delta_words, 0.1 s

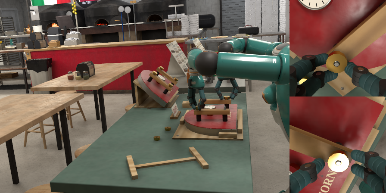R 379 415 1668, -1 100 0, 99 0 17, 37, tips 0 -28 146, 12 27 147, -12 27 147. L 209 415 1520, -1 100 0, 48 1 -87, 14, tips 0 17 144, 12 -20 147, -12 -7 145. Base. Camera 522, -2 22 97, 100 8 0

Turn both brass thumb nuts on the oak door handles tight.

R right 1 away 1 tipaway 0 close 9t500506500i500496500m500494500 L right 6 away 3 cw 1 close 13t500473486i500534483m500509496 B500500500
